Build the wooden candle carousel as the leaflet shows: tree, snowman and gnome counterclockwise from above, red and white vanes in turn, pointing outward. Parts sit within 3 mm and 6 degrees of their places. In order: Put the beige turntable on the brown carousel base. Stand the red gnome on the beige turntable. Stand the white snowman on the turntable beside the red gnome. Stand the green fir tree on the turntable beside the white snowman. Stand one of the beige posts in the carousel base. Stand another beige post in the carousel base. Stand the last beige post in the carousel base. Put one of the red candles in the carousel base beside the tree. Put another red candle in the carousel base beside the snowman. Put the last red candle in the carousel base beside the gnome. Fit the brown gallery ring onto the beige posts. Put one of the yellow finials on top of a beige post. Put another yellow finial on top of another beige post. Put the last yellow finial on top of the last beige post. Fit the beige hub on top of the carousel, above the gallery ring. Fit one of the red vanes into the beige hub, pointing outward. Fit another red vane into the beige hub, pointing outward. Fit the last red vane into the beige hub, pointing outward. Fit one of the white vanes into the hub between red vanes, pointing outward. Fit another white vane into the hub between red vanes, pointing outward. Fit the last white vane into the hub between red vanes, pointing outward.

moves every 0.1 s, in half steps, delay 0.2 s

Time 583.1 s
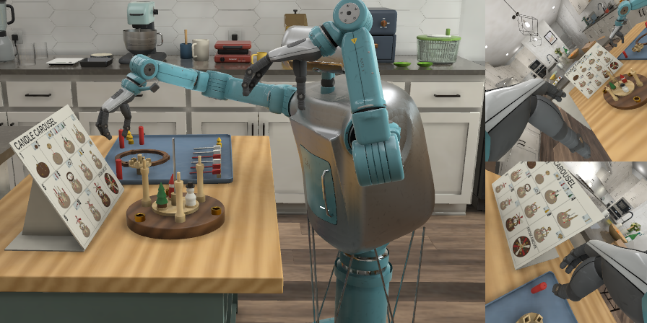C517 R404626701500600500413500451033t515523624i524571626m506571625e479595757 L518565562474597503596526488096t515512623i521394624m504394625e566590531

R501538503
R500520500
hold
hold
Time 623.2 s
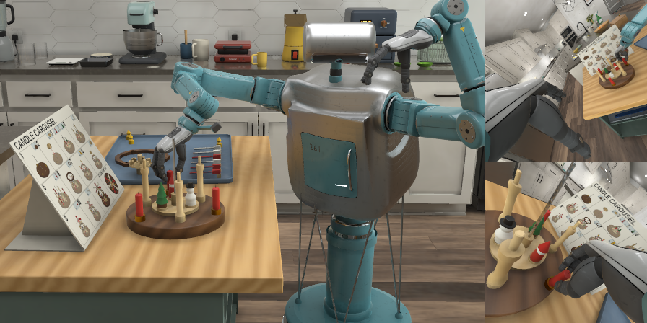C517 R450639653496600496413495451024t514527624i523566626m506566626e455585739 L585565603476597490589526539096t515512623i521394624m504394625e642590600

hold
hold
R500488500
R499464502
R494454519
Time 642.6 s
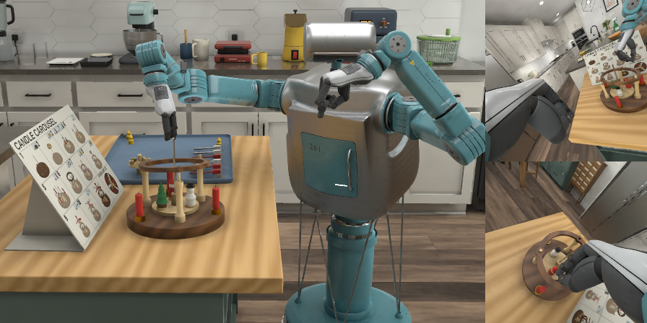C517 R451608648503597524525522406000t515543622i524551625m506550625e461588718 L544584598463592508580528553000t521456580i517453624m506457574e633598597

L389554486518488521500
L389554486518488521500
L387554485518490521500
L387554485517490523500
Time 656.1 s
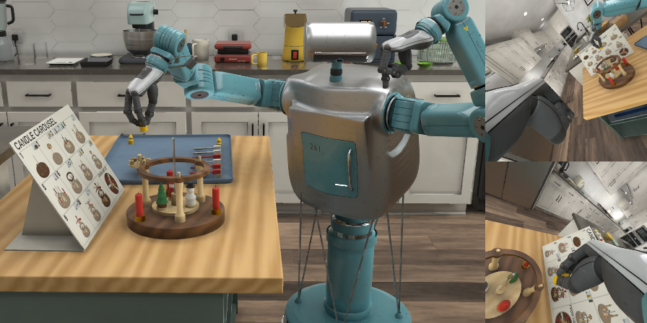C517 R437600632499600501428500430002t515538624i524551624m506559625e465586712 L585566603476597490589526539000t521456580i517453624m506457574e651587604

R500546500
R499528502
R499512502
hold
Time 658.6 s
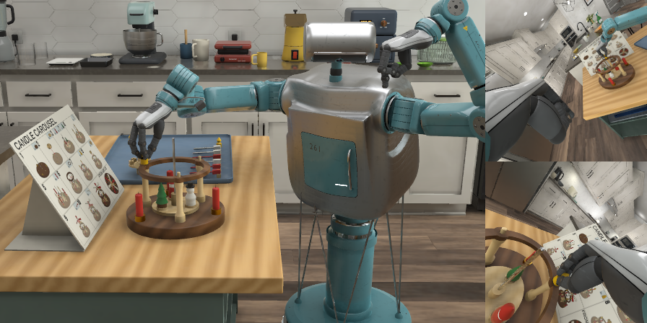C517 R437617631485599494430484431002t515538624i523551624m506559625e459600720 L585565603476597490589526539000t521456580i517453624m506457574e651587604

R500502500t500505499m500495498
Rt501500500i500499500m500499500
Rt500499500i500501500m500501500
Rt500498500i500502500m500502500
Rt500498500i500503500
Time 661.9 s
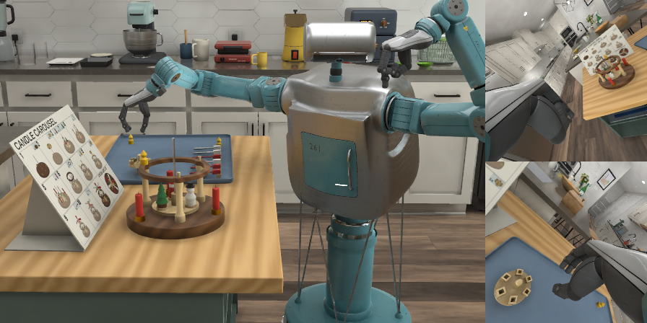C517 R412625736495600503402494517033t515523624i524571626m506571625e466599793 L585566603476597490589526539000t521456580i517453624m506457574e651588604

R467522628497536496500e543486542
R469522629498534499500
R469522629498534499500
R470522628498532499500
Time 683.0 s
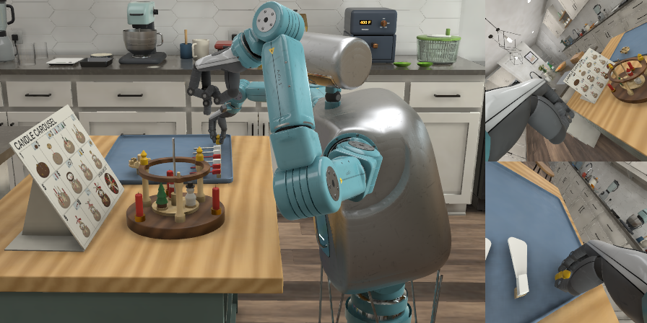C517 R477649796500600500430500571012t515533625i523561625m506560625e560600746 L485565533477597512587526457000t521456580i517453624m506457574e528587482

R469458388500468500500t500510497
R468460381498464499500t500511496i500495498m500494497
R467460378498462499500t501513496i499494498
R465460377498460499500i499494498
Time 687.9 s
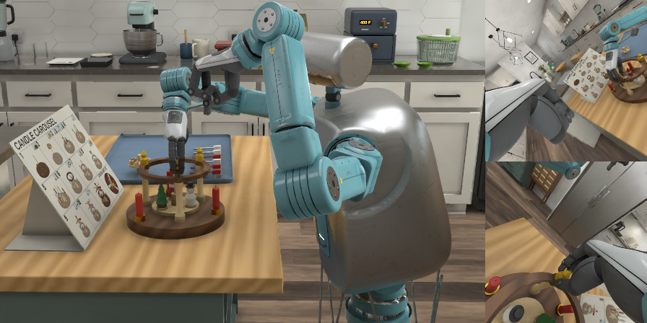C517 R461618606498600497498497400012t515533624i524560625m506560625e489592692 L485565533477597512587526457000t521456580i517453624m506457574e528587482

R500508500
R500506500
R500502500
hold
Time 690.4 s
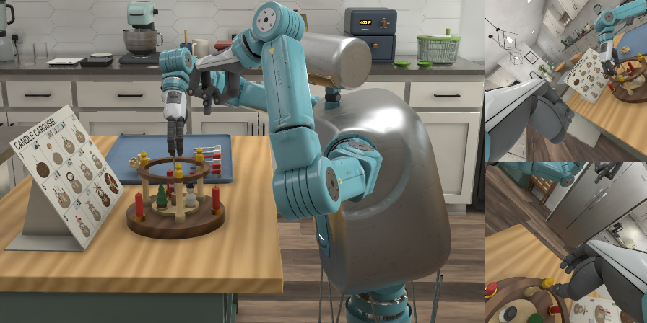C517 R461603607498600497497497400033t515523625i524571625m506571626e490584690 L485565532477597512587526457000t521456580i517453624m506457574e528588483

hold
hold
hold
R482506549500518500500t501495500i500505501m500505500
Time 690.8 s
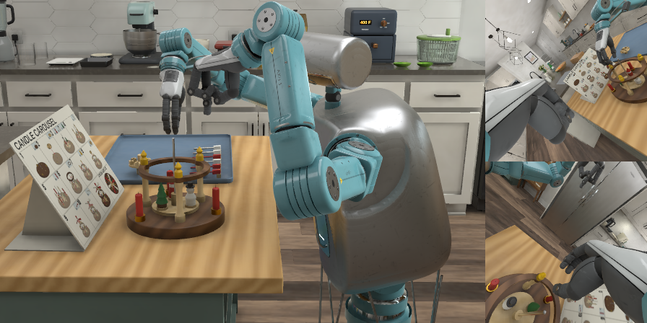C517 R459594613498600497490497401033t515523625i524571625m506571626e492579692 L485566533477597512587526457000t521456580i517453624m506457574e528588482

R462514596501538498500t501489500i500511501m500511500
R455524617501548498500t500485500i500515500m500515500e535512584
R457532613501552498500t500483500i500517500m500517500e538514579
R459538610500554500500t500483500i500516500m500516500e544518577
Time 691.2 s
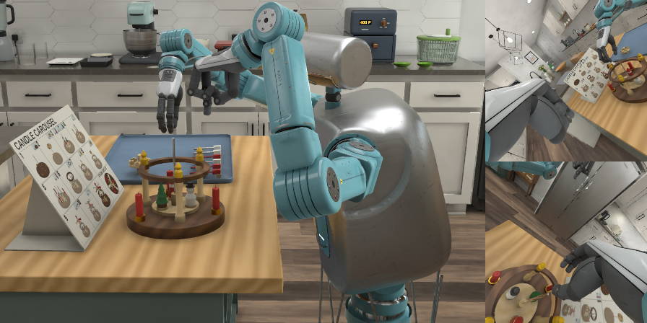C517 R453596626498600498472498404047t515516625i524578626m506578626e496581704 L485565533477597512587526457000t521456580i517453624m506457574e528588482

R459542610501556498500
R458540607503556499500i500505499
R460538604503556499500
R461538602500556500500
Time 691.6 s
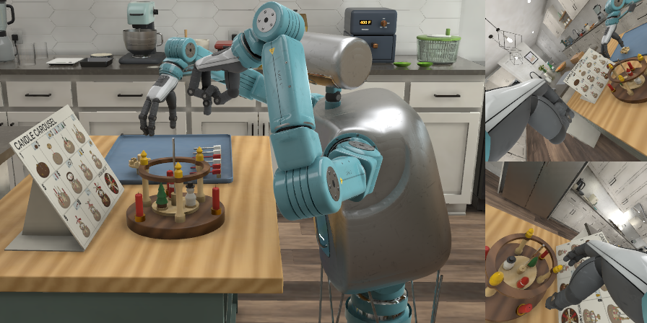C517 R445603647498600499441498420083t515498625i524596626m506595626e503584716 L485565533477597512587526457000t521456580i517453624m506457574e528588482

R460540604500558500500
R460540604500558500500e525506525
R460538604501556498500
R458538607502556501500
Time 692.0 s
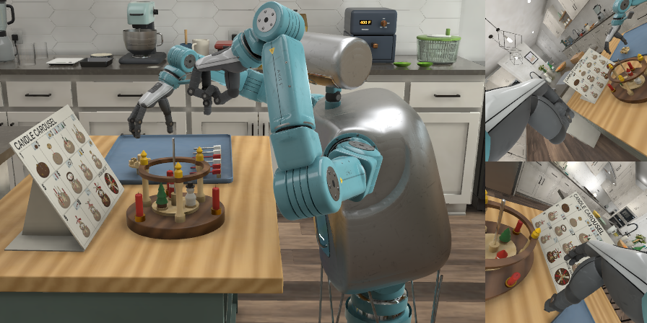C517 R435612672499600500410499456086t515496625i524597625m506597626e511589726 L485565533477597512587526457000t521456580i517453624m506457574e528587482

R457544609502554501500
R459542610500552500500
R460542604500546500500
R463538594500538500500
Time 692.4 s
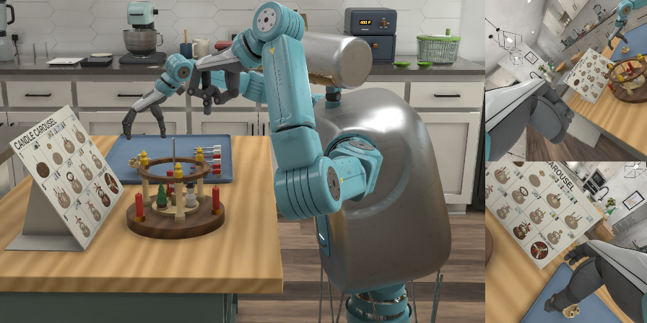C517 R427620692500600500400500491086t515496625i524597625m506597626e513591728 L485565533477597512587526457000t521456580i517453624m506457574e528587482

R468538581501532498500e491506492
R475536561502522501500e490504494
R483534543502514501500
R491532525502508501500
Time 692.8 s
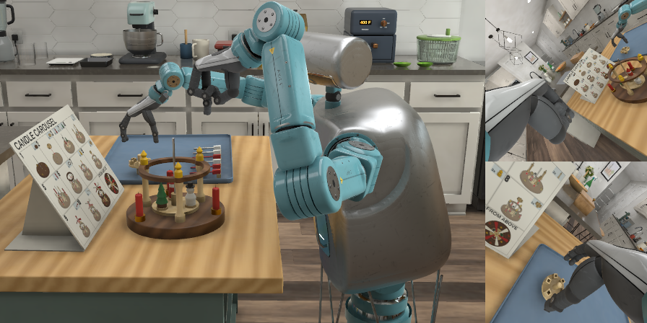C517 R419629714501600500403501523086t515496625i524597625m506597626e512594727 L485565533477597512587526457000t521456580i517453624m506457574e528588483

R496528507
R500518500
hold
hold
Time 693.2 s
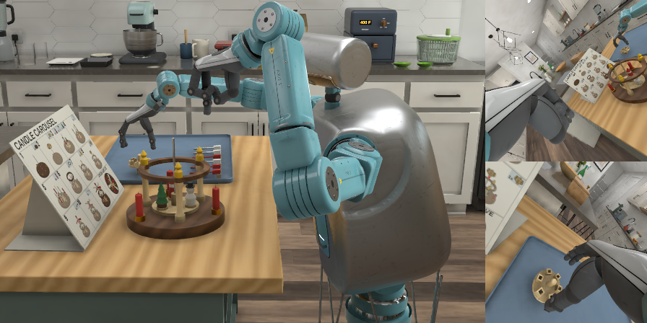C517 R417636718500600500404500528086t515496625i524597625m506597626e511596727 L485565533477597512587526457000t521456580i517453624m506457574e528588483

hold
R503520499
R504540500
R503550502
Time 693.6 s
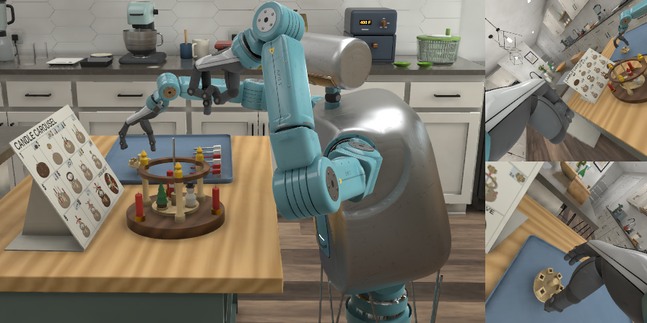C517 R417636718500600500404500528086t515496625i524597625m506597626e511596727 L485565533477597512587526457000t521456580i517453624m506457574e528588483

R500548500
R499540497
R501530498
R500516500
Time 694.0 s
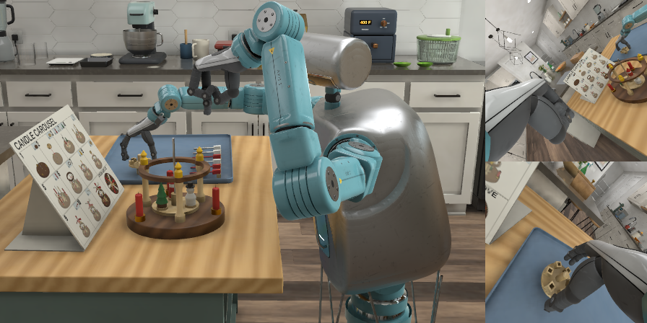C517 R418647718500600500404500528086t515496625i524597625m506597626e512601728 L485565533477597512587526457000t521456580i517453624m506457574e528588483

hold
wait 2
Rt500504499i500494500m500496499
hold
Rt500504500i500494500m500495500
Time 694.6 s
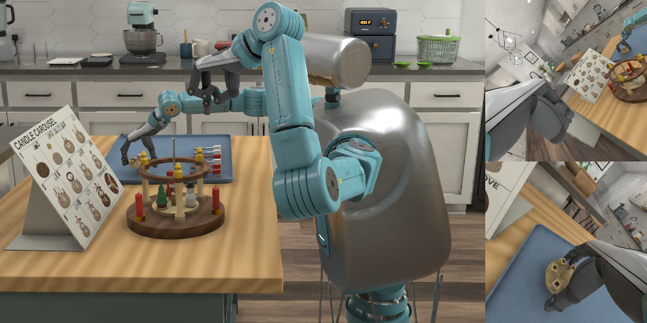C517 R418649718500600500404500527085t515497625i524597625m506597626e512602728 L485565533477597512587526457000t521456580i517453624m506457574e528588483

Rt500506500i500494500m500495500
Rt500506500i500494500m500495500
Rt500505500i500494500m500495500
Rt500501500i500499500m500495500
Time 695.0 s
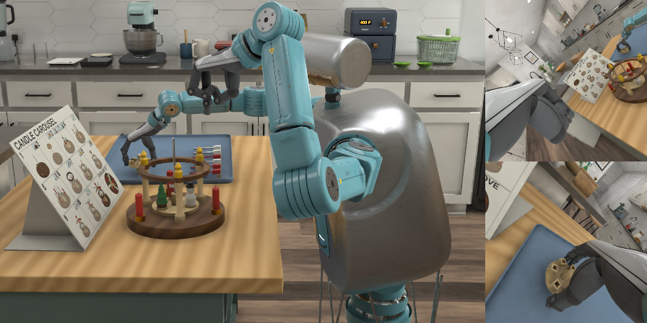C517 R418649718500600500404500527071t515503624i524588625m506590625e512602728 L485565533477597512587526457000t521456580i517453624m506457574e528588483

Rm500495500
Rt500505500i500498500m500499500
Rt500511500i499495500m500498500
Rt500516500i499493500m500496499
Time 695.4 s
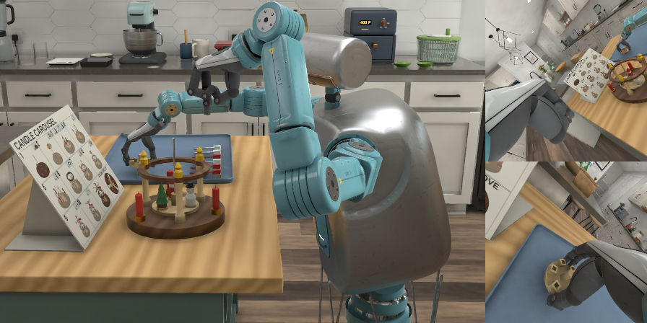C517 R418649718500600500404500527068t515504624i524587625m506586625e512602728 L485565533477597512587526457000t521456580i517453624m506457574e528588483

Ri499492500m500494499
R500488500t501515500i499491500m500493499
R500466500
R503442490
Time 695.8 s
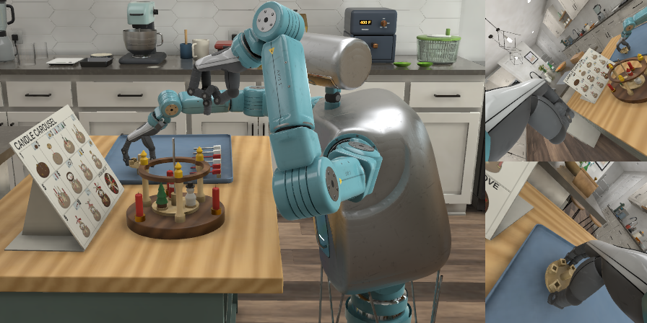C517 R418649718500600500404500527065t515506624i524586625m506587625e512601728 L485565533477597512587526457000t521456580i517453624m506457574e528588483

R508426477500498500500e503466499
R519422453500496500500
R530426425498494499500
R537432409498494499500
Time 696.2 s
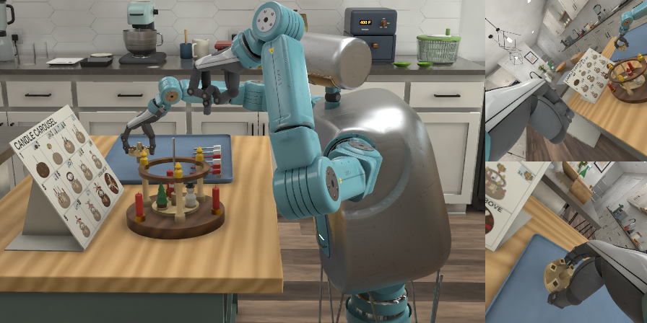C517 R419636715500600500404500527065t515506624i524586625m506586625e512597728 L485565533477597512587526457000t521456580i517453624m506457574e528588483

R540436401500492500500
R542440397500492500500e492470489
R543444395499490497500e484466480
R542446397499490497500e481468476
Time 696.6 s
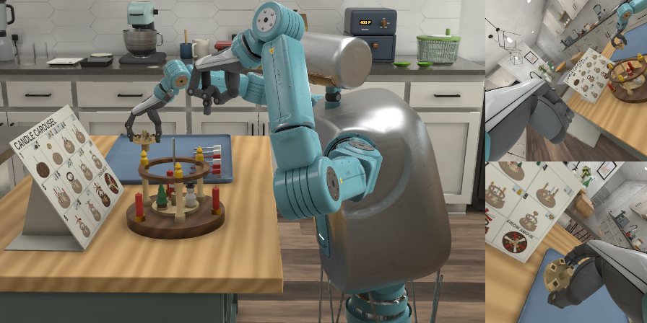C517 R428620693499600500402499521065t515506624i524586625m506586625e512590727 L485565533477597512587526457000t521456580i517453624m506457574e528588483

R543442395500490500500e476466468
R542444397500490500500e473464462
R542444397498490499500e473460458
R543446395499490497500e471456449
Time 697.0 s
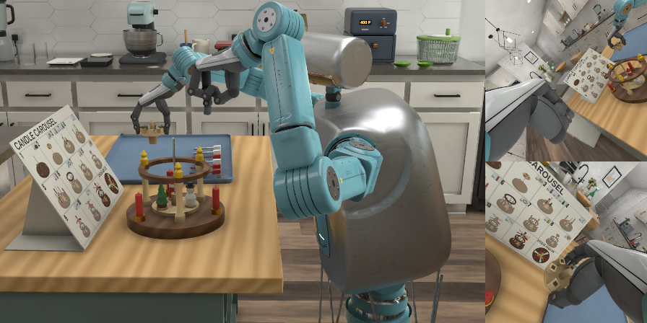C517 R438608671499600500401499514065t515506624i524586625m506586625e508582721 L485565533477597512587526457000t521456580i517453624m506457574e528587482

R543446395501490498500e474454444
R542446397500492500500
R541446402498492499500
R537452409498492499500
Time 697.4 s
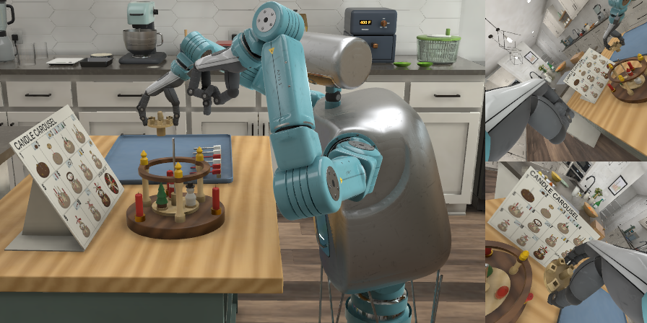C517 R447597649500600500400500507065t515506624i524586625m506586625e502573709 L485565533477597512587526457000t521456580i517453624m506457574e528587482

R533460417500494500500
R528472429500496500500
R521486445
R512504466500498500500
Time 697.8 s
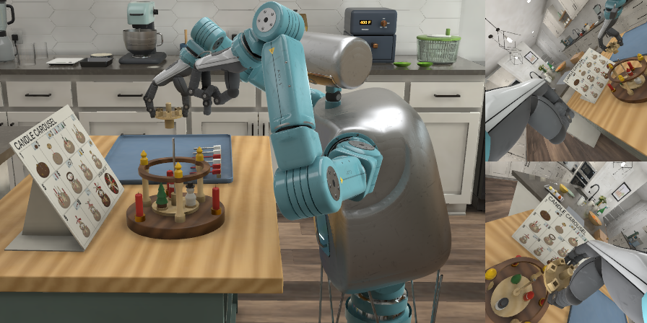C517 R455588631500600500400500503065t515506624i524586625m506586625e499566696 L485565533477597512587526457000t521456580i517453624m506457574e528587482

R506518485
R502520497e500504504
hold
R500502500
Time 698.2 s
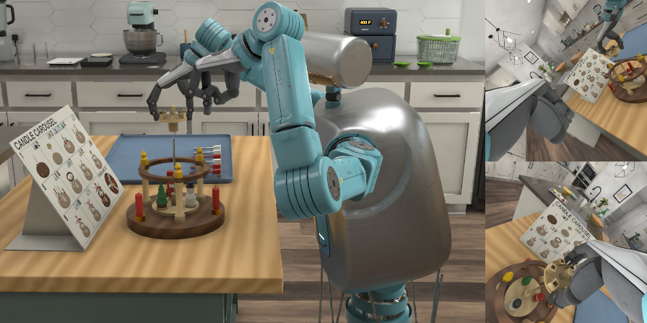C517 R457591626500600500400500502065t515506624i524586625m506586625e498566693 L485566533477597512587526457000t521456580i517453624m506457574e528587482

R500500500
hold
R499502502497500501500
R499504502495500502500
R498508503
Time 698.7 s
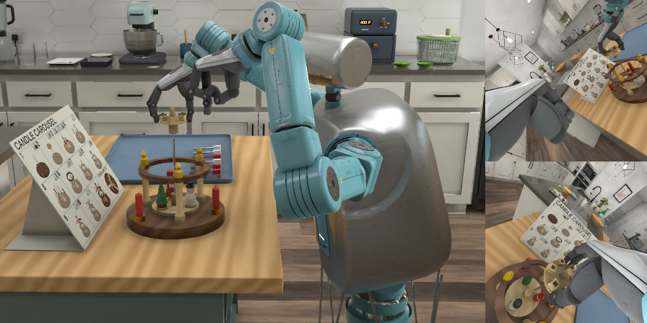C517 R457591626500600500400500502065t515506624i524586625m506586625e498566694 L485565533477597512587526457000t521456580i517453624m506457574e528587482

R499510502
R500510500
R500510500
R500512500
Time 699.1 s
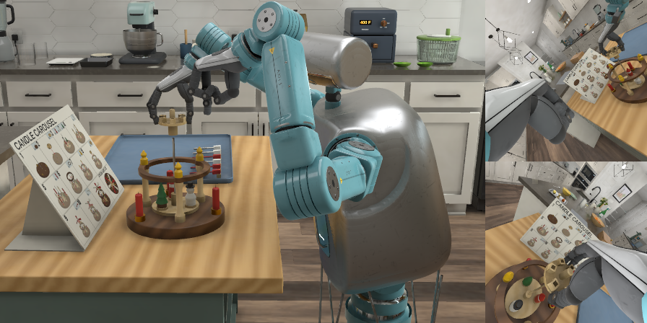C517 R456593626499600498400499502065t515506624i524586625m506586625e498567695 L485565533477597512587526457000t521456580i517453624m506457574e528588482

R500512500
R500510500
R500510500
R500510500
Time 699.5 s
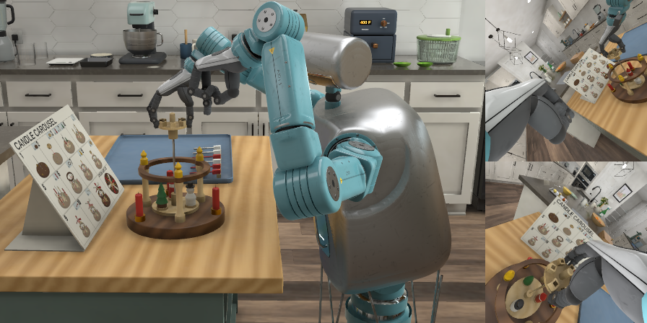C517 R456595626499600498400499502065t515506624i524586625m506586625e498568696 L485565533477597512587526457000t521456580i517453624m506457574e528588482

R500510500
R500510500
R500510500
R500512500
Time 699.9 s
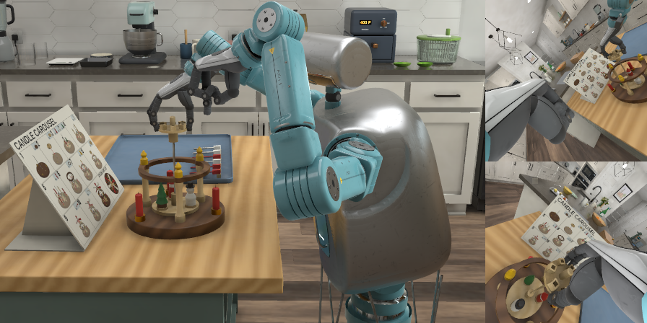C517 R456597626499600498400499502065t515506624i524586625m506586625e497569696 L485565533477597512587526457000t521456580i517453624m506457574e528588482

R500512500
R500510500
R500510500
R500510500
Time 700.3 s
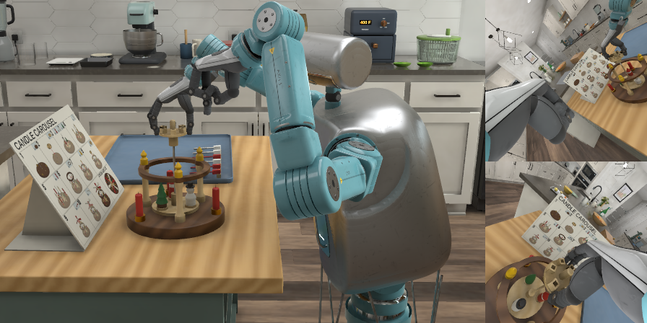C517 R456600626499600498400499502065t515506624i524586625m506586625e497571697 L485565533477597512587526457000t521456580i517453624m506457574e528588482

R500510500
R500508500
hold
R500502500
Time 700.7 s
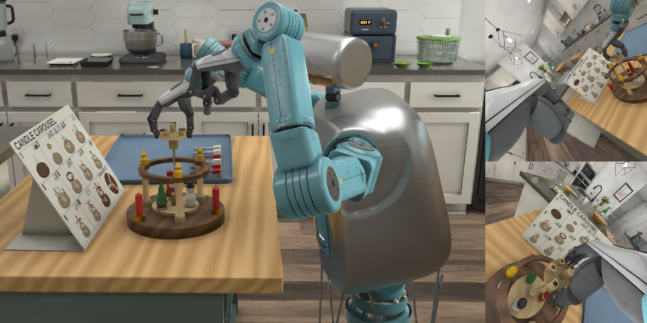C517 R456602626499600498400499502065t515506624i524586625m506586625e496572697 L485565533477597512587526457000t521456580i517453624m506457574e528588482

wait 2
Rt500507500i500496500m500497500
Rt500499500i500499500m500499500
Ri500501500m500501500
Rt500499500i500502500m500502500
Rt500499500i500503500m500503500
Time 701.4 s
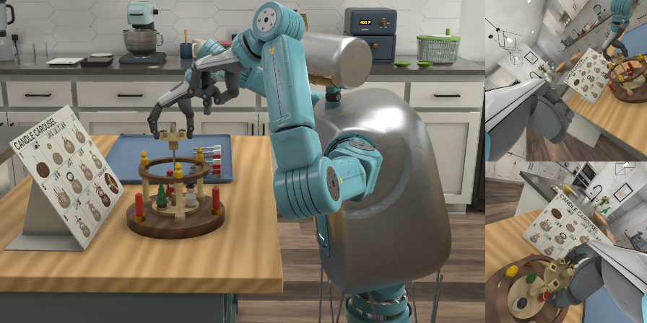C517 R456602626499600498400499502066t515505624i524587625m506586625e496572697 L485565533477597512587526457000t521456580i517453624m506457574e528588482

Rt500498500i500503500m500503500
Rt500492500i500508500m500509500
Ri500508500
Ri500505500
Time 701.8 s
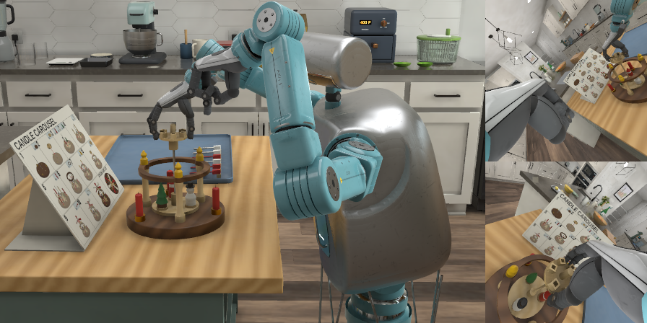C517 R456602626499600498400500502072t515503624i524590625m506590625e496572697 L485565533477597512587526457000t521456580i517453624m506457574e528588482

hold
R500492500
R500476500
R500466500
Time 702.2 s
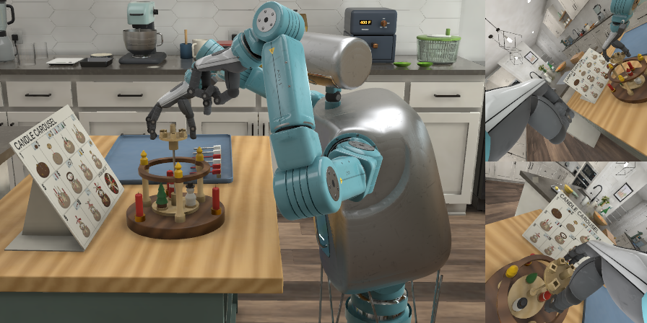C517 R456602626499600498400499502086t515496624i524597625m506597625e496572697 L485565533477597512587526457000t521456580i517453624m506457574e528588482

R500462500
R500466500e511476497
R500472500e508482498
R502482501
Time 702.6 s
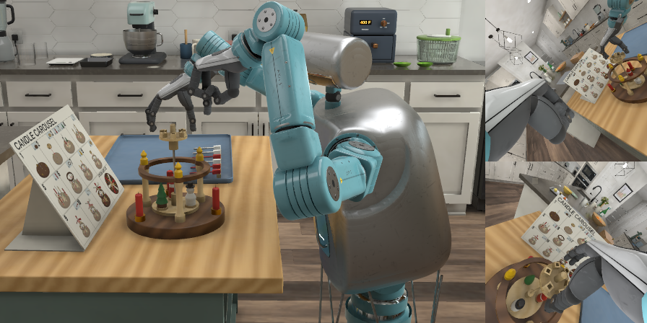C517 R456595626499600498400499502086t515496624i524597625m506597625e498568696 L485565533477597512587526457000t521456580i517453624m506457574e528588482

hold
hold
hold
hold
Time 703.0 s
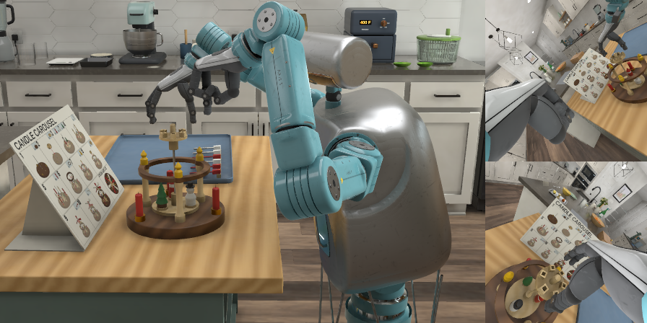C517 R456592627499600498400500502086t515496624i524597625m506597625e498567695 L485565533477597512587526457000t521456580i517453624m506457574e528587482

Ri499501500
Rt500498500i497503500m500488499
Rt500495500i494506500m499460483
Rt500493499i493506499m499453464
Ri494505499m501465454
Ri498502499m501486468
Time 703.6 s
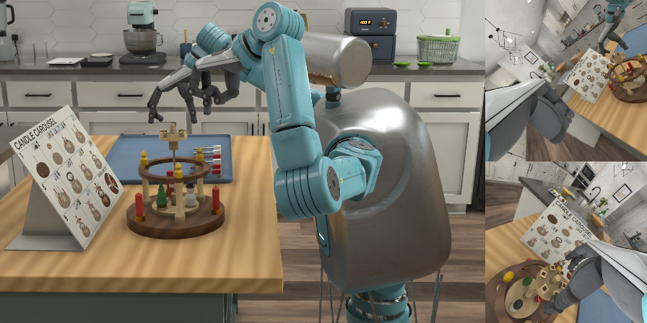C517 R456592627499600498400499502078t515492624i520602625m505567616e498567695 L485565533477597512587526457000t521456580i517453624m506457574e528587482

Ri499501500
Rm500499495
hold
R500494500 L502496501
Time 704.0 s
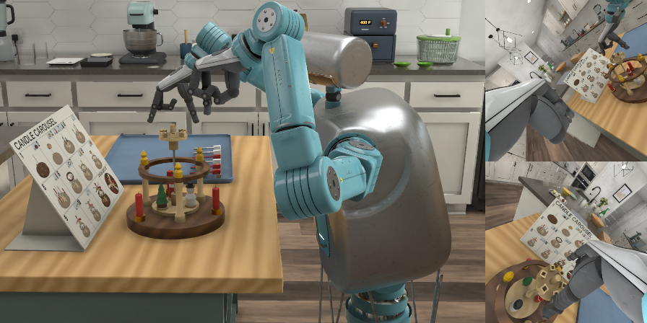C517 R456592627499600498400499502071t515488623i516605624m506544575e498567695 L485565533477597512587526457000t521456580i517453624m506457574e528587482

R503482499499500502500e494504494 L503484499e493490505
R503468499e493502492 L504468500e493476508
R504456500e496492486 L504454500499500502500e494464510
R503452499e499486486 L504452500e493460512
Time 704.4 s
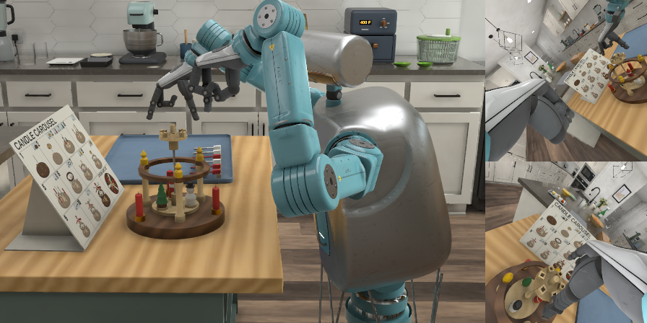C517 R457588626499600497400499502071t515488623i516606624m506544574e498567694 L485562533477597512586526457000t521456580i517453624m506457574e527585484

R500454500e502478488 L500454500e495460509
R500458500e506476490 L500458500e503462506
R500462500e503478490 L500464500e503466504
R500470500e502480492 L500470500e503472502
